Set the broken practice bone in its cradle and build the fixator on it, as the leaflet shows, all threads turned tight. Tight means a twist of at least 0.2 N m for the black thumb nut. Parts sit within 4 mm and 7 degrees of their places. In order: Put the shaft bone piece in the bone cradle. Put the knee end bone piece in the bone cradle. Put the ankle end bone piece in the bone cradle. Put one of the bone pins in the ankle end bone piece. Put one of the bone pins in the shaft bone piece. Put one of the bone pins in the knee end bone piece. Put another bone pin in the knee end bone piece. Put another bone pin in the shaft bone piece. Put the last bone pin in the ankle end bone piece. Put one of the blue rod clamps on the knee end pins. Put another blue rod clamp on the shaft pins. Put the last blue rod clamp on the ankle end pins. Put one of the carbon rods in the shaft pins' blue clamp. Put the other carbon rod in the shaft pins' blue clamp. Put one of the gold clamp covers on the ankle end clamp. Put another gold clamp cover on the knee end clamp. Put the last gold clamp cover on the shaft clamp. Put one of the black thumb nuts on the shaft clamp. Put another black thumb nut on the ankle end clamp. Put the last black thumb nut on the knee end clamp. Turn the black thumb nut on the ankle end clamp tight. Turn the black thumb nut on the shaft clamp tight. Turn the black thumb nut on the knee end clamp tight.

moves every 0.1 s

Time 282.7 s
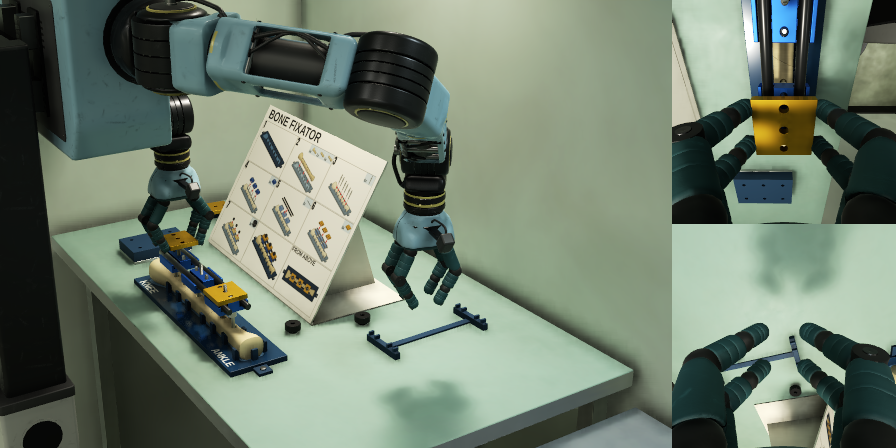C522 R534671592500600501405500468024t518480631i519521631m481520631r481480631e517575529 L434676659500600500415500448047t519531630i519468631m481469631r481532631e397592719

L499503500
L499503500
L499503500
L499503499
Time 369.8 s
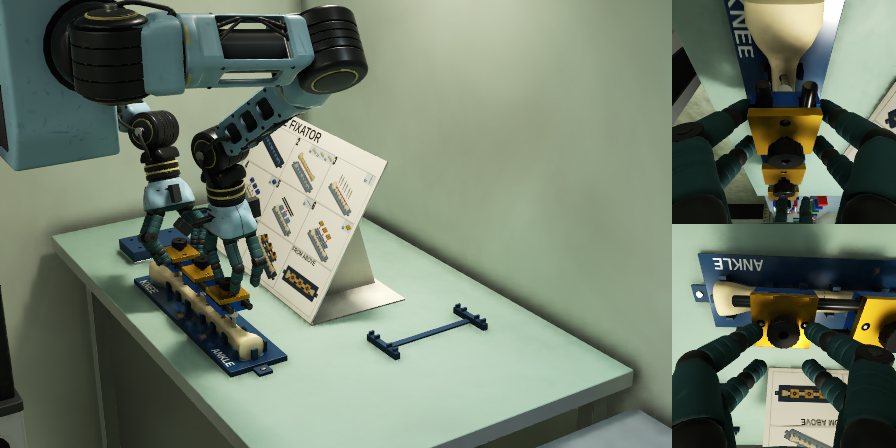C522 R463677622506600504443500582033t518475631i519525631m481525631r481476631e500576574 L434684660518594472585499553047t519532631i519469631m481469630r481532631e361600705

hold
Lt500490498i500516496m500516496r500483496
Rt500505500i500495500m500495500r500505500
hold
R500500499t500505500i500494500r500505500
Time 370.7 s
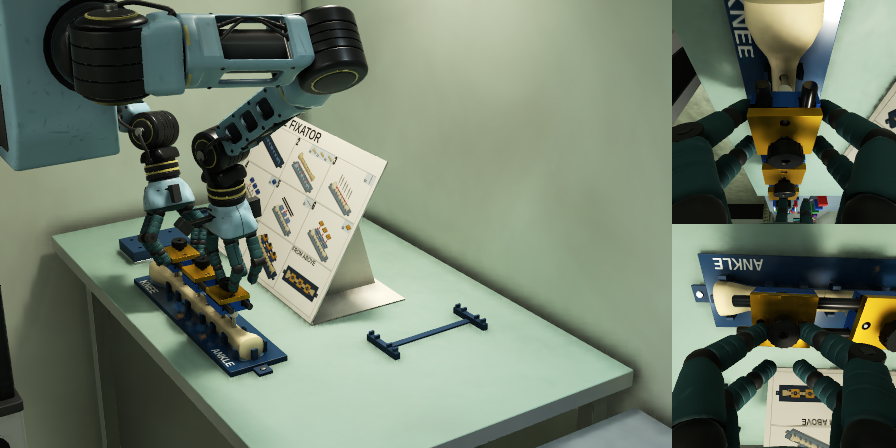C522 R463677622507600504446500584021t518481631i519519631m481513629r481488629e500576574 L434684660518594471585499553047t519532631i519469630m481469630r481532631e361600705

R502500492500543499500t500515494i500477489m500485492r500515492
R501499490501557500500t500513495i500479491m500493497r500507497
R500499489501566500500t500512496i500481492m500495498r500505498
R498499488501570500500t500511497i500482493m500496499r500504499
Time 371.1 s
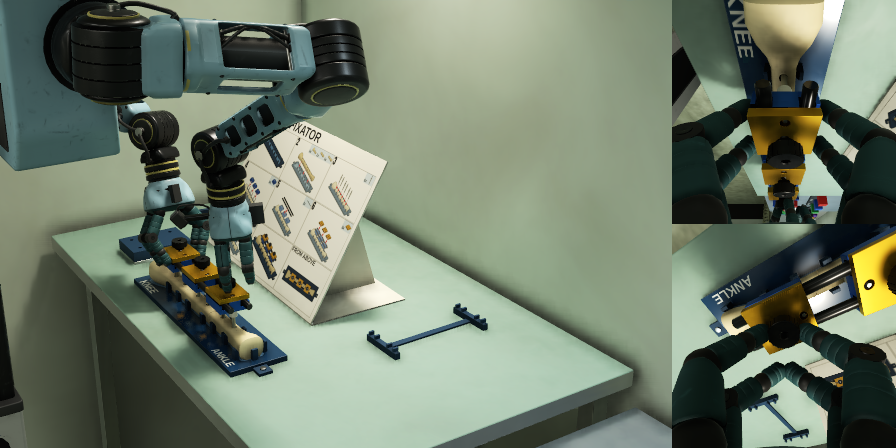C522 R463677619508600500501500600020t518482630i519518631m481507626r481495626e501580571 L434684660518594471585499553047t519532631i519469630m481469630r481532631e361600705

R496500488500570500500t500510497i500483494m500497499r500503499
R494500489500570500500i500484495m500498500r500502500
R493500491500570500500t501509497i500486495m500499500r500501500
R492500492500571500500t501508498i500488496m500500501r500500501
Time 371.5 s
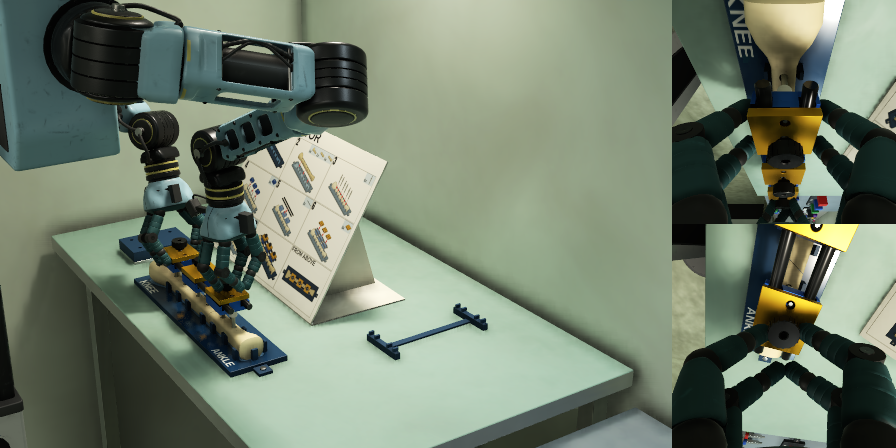C522 R462677616506600494573500568020t518482631i519518631m481507627r481494627e501587567 L434684660518594471585499553047t519532631i519469630m481469630r481532631e361599705

R490500494500571500500t500507498i500489496m500502500r500498500
R489500496500571500500t500506499i500490497m500503501r500497501
R489500498500571500500t500505499i500492498m500504501r500496502
R489500500500570500500i500493498
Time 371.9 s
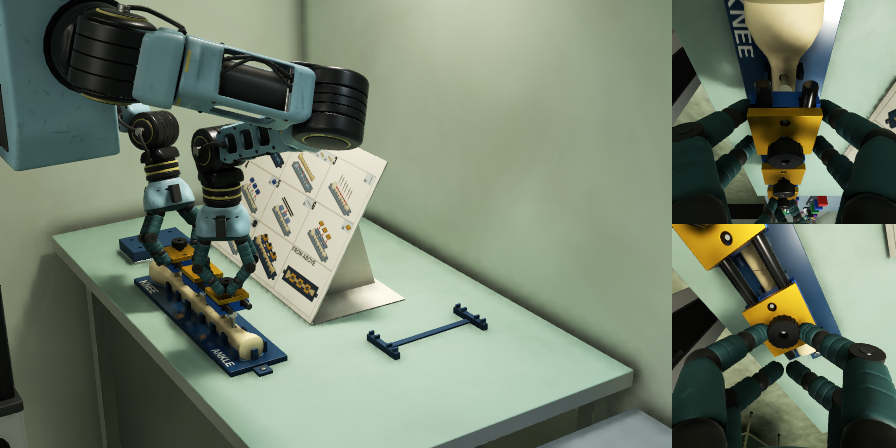C522 R458677615499600492600500493021t518481631i519519631m481510628r481491628e500593562 L434684660518594471585499553047t519532631i519469630m481469630r481532631e361600705

R490500502500570499500m500503501r500497501e497516490
R491500504500570499500t500504499i500494498m500503501e496516491
R492500506500571500500r500498500e495517490
R494500507501571500500
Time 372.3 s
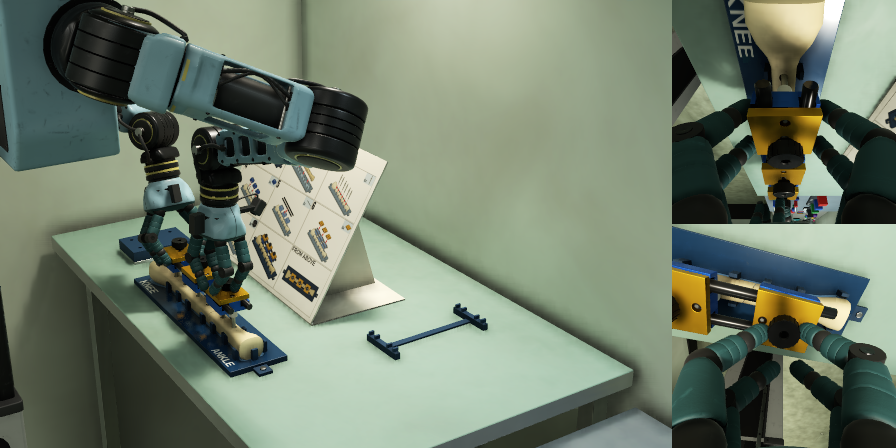C522 R455677616494600494564500423022t518481631i519519631m481513629r481489629e499599559 L434684660518594471585499553047t519532631i519469630m481469630r481532631e361600705

R496500508501571500500t500505499i500492498m500499500r500501500
R498500509500570499500i500491497
R500500509500570500500t500506498m500498499r500502499
R501500509500571500500
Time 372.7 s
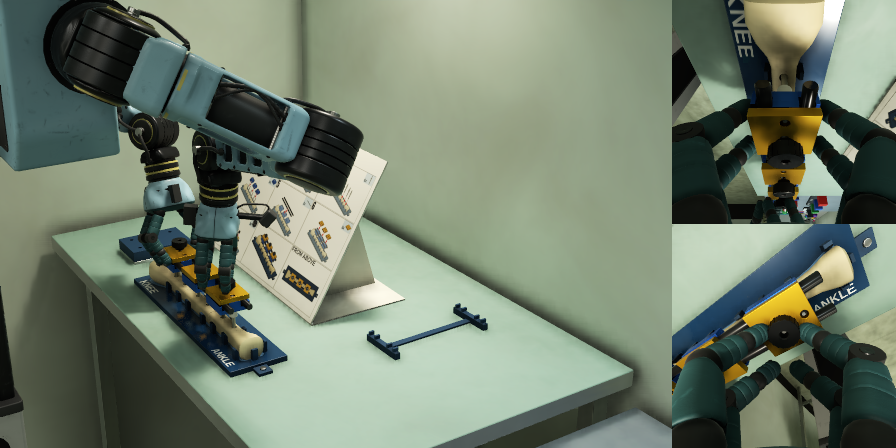C522 R454678620492600501487500401021t518481631i519519631m481512629r481489629e497605555 L434684660518594472585499553047t519532631i519469630m481469630r481532631e361600705

R503500508500571500500t501504499i500493498m500501500r500499500
R505500507500571500500r500498501
R507500505501571499500r500499501
R509500504501571499500
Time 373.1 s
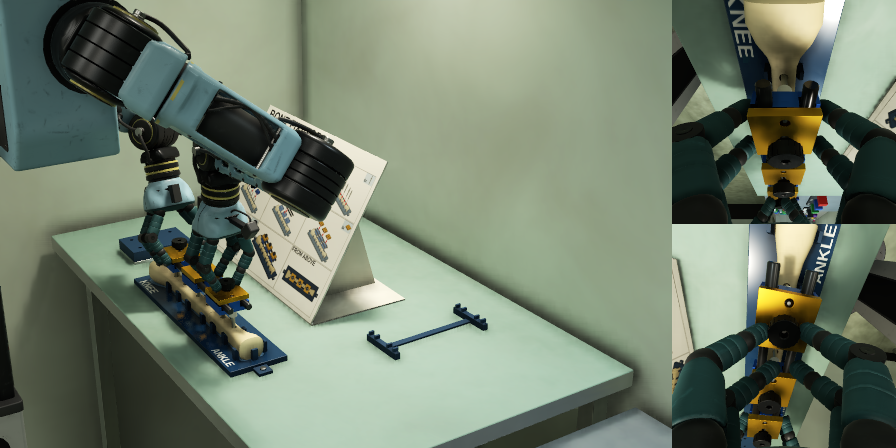C522 R456678623495600506419499442021t519481631i519519631m481513629r481488629e493612552 L434684660518594471585499553047t519532631i519469630m481469630r481532631e361600705

R509500502500570499500i500492498e488516492
R510501500500570500500e488516493
R509501498500570500500
R509500496501570500500i500493498r500499500
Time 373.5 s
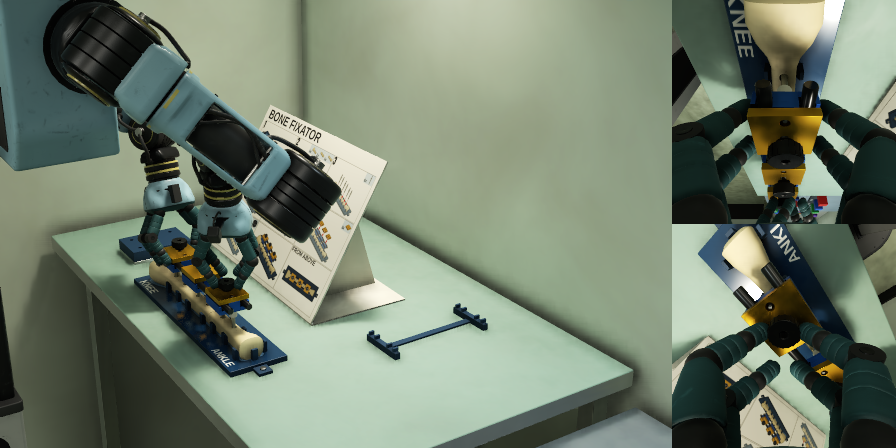C522 R460678624501600508402500519021t519481631i519519631m481513629r481489629e489617549 L434684660518594471585499553047t519532631i519469630m481469630r481532631e361600705

R508500494501563500500t500504499i500494498
R506500494500553500500m500501501
R504500495500534499500
R501500497
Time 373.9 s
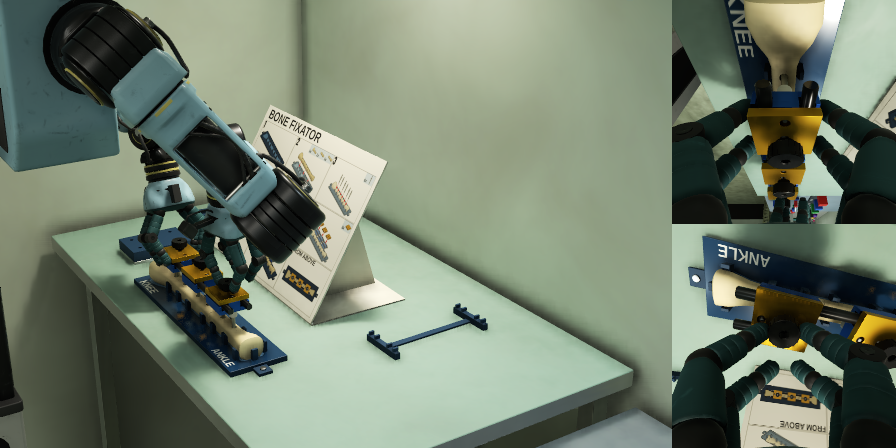C522 R462678622506600505433500574022t519481631i519519631m481514630r481488629e484623547 L434684660518594472585499553047t519532631i519469630m481469630r481532631e361600705

R500500498500506499500i500493498
hold
Ri500494498
hold
Rt500502499i500497499
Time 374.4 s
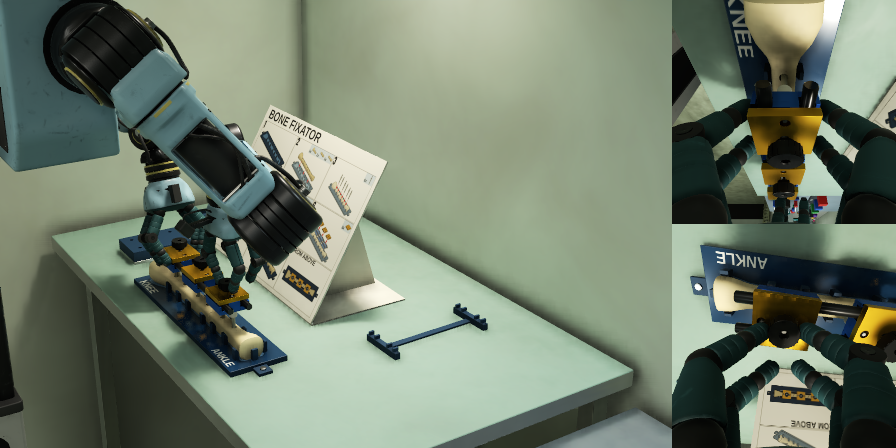C522 R462678622507600505437501577022t519481631i519520631m481514630r481488629e483623547 L434684660518594472585499553047t519532631i519469630m481469630r481532631e361600705

Rt500499500i500499500
R500499499t500498500i500502500m500502500r500498500
Rt500496500i500504500m500505500r500495500
R499499500501493500500t500494500i500507500m500508501r500491501
R497499501501481500500t500496500i500505500m500508501r500491501
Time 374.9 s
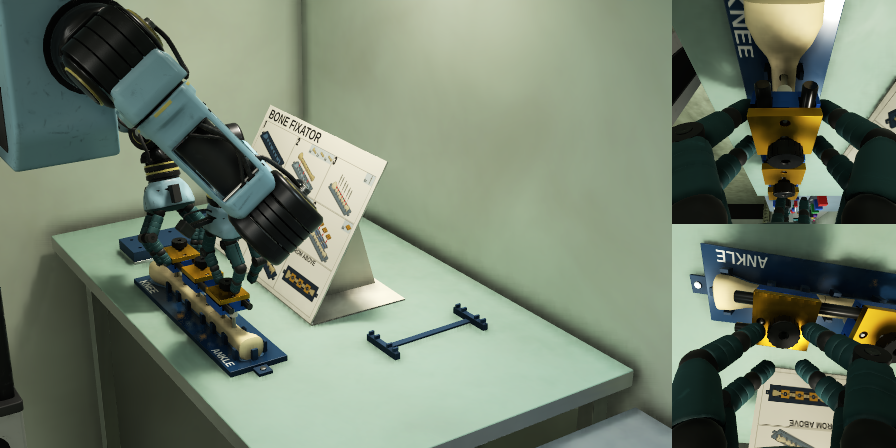C522 R462678622506600505434500575032t519476631i519524631m481519630r481482630e483623547 L434684660518594471585499553047t519532631i519469630m481469630r481532631e361600705

R495499502500465500500i500502500r500492501
R493498503500449500500m500504500r500495501
R491498502500438500500
R490499501500432501500e518479509
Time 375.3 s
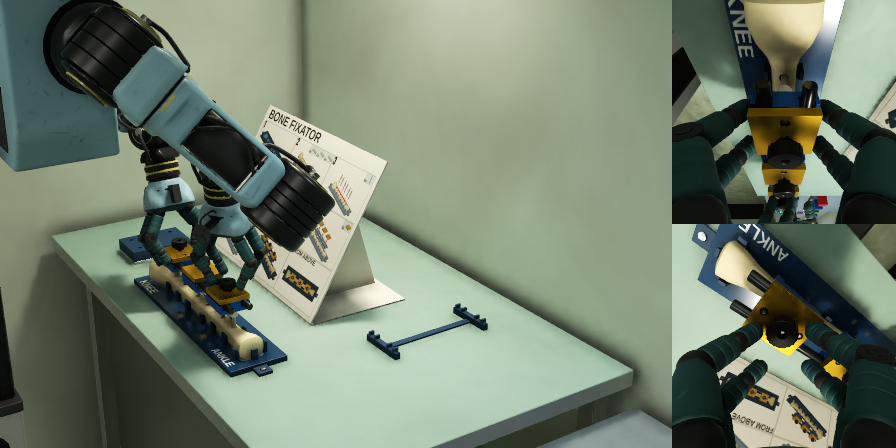C522 R460677624503600508404500526034t519475631i519525631m481524631r481476631e487619548 L434684660518594472585499553047t519532631i519469630m481469630r481532631e361600705

R490499499500430501500m500501500r500499500
R490499497500429500500
R490499495500429500500
R490499493500430500500
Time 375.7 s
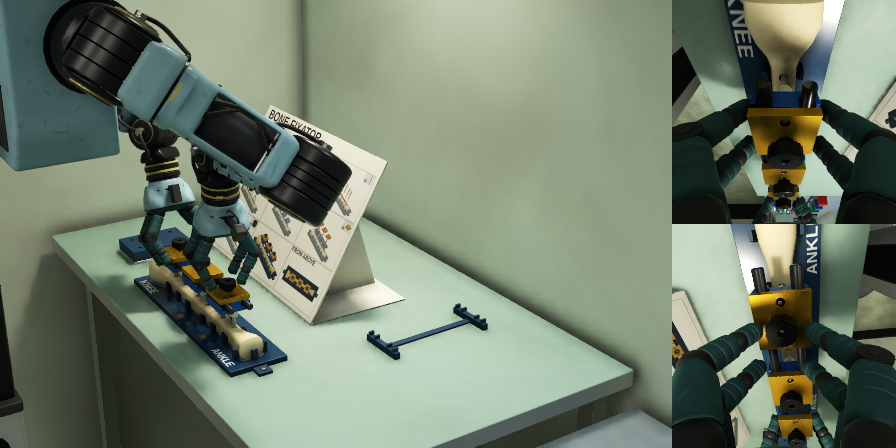C522 R456677623496600507415500447034t519475631i519525631m481524631r481476631e493612551 L434684660518594472585499553047t519532631i519469630m481469630r481532631e361600705

R492499492500430500500
R494500491500430500500
R496500490500429500500
R498500489499429501500
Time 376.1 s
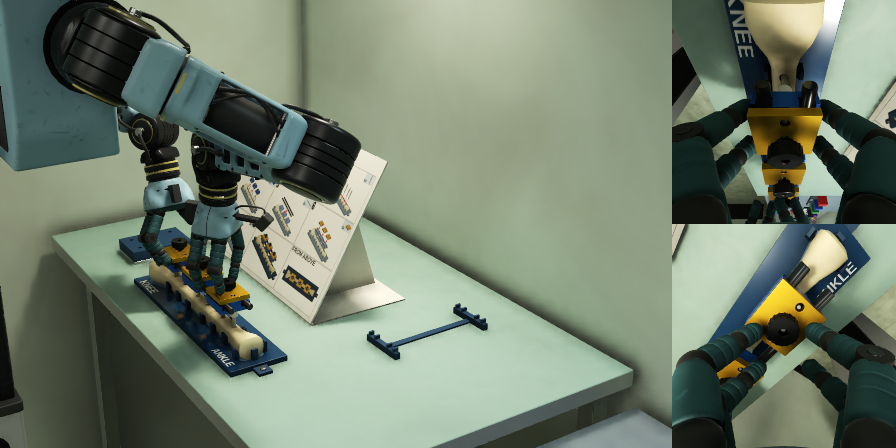C522 R454677620492600502480500402034t519475631i519525631m481524631r481476631e496606554 L434684660518594472585499553047t519532631i519469630m481469630r481532631e361600705

R500499488499429500500
R502499488500430500500
R504499489500430500500
R505500490500430501500
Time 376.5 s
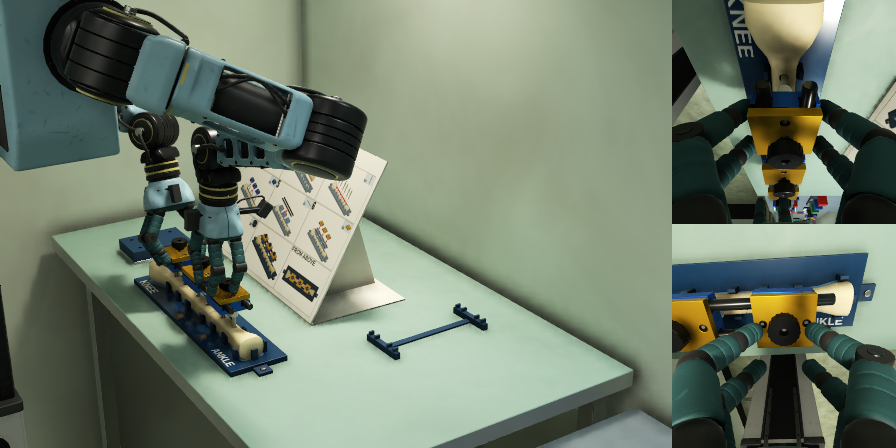C522 R455677617494600495557500418034t519475631i519525631m481525631r481476631e499600558 L434684660518594471585499553047t519532631i519469630m481469630r481532631e361600705

R507500491499429500500e506479513
R508500493500429500500e505478514
R510499495500430500500
R510499497500430500500
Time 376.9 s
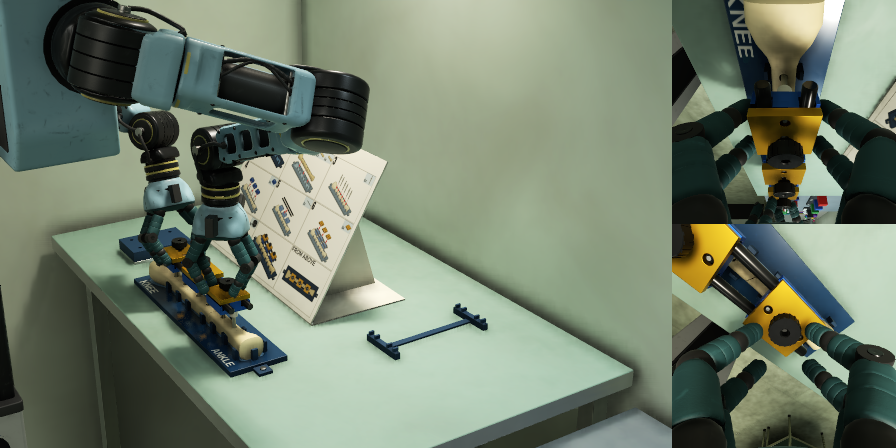C522 R458677615499600492599500486034t519475631i519525631m481524631r481476631e501593562 L434684660518594472585499553047t519532631i519469630m481469630r481532631e361600705

R510499500499430500500
R510499502500429500500
R509499504500429500500
R508500505500430500500
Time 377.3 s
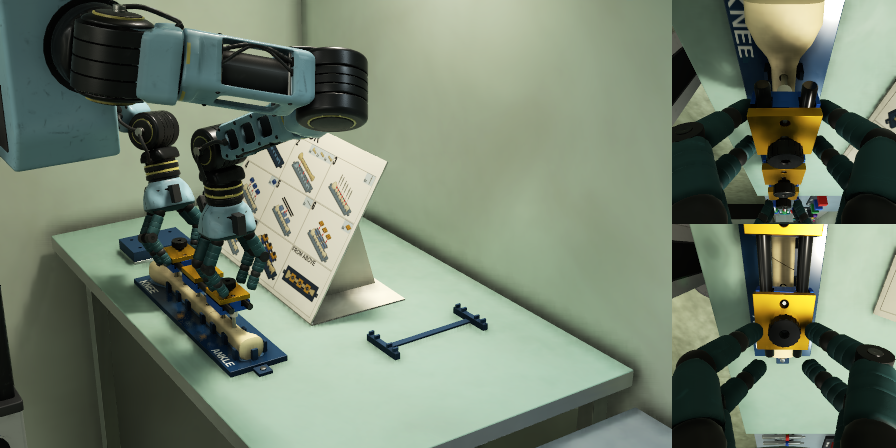C522 R462677616505600494578500562034t519475631i519525631m481525631r481476631e501587566 L434684660518594472585499553047t519532631i519469630m481469630r481532631e361600705

R506500506500430500500
R505500508500430500500
R503500509500429500500
R500500509500429500500
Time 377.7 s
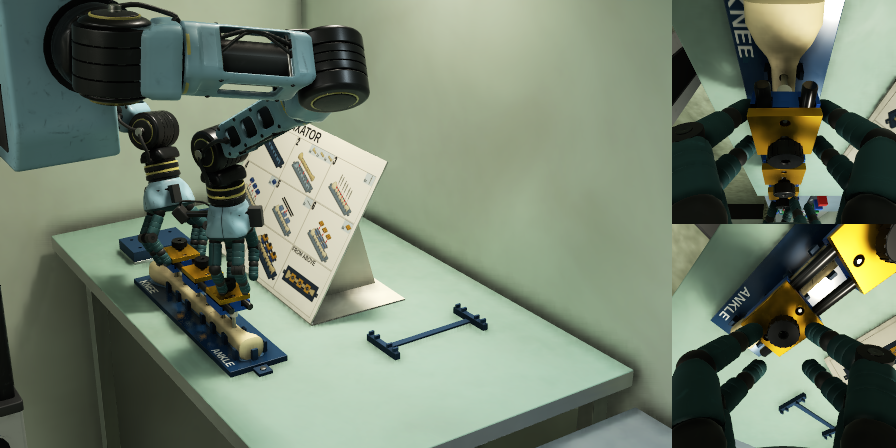C522 R463677619508600500508500600034t519475631i519525631m481525631r481476631e501581570 L434684660518594472585499553047t519532631i519469630m481469630r481532631e361600705

R499501508500434500500
R497501507500442500500
R498501505500457500500
R498500502500475500500
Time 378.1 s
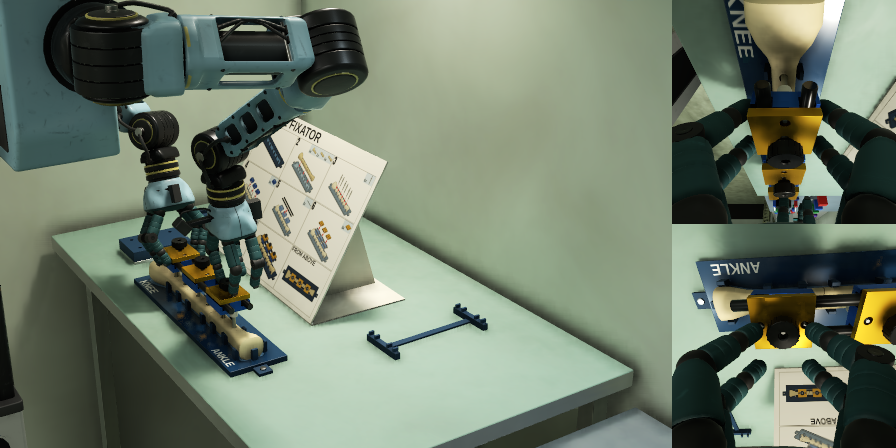C522 R463678622507600504447500585034t519475631i519525631m481524631r481476631e500577574 L434684660518594471585499553047t519532631i519469630m481469630r481532631e361600705

R499499500500489500500
hold
hold
hold
R500500499t500506500i500494500m500496500r500504500
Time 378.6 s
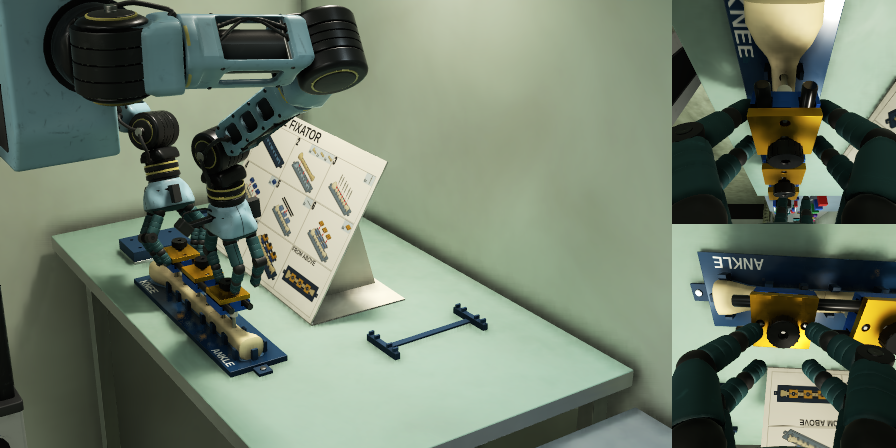C522 R463678622506600505443500582034t519475631i519525631m481524631r481476631e499576574 L434684660518594471585499553047t519532631i519469630m481469630r481532631e361600705

R501500499
Rt500506500i500494500m500496500r500504500
R501500499500502500500i500496499m500496500r500504500
R501500497500513500500t500504499i500494498m500496499r500504499
